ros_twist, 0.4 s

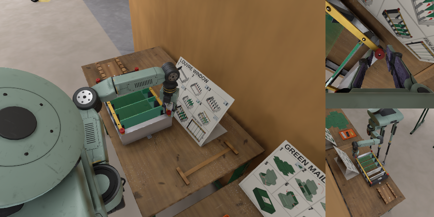R 642 303 117, 0 0 -100, 68 -73 0, 34. Base. Camera 283 -302 871, 32 61 -72, 88 -47 0

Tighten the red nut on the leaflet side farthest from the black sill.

twist: {linear: {x: 0.000, y: 0.001, z: 0.000}, angular: {x: 0.00, y: 0.00, z: 2.22}}
gripper: {position: 0.034}
cmd_vel: {linear: {x: 0.000, y: 0.000}, angular: {z: 0.000}}
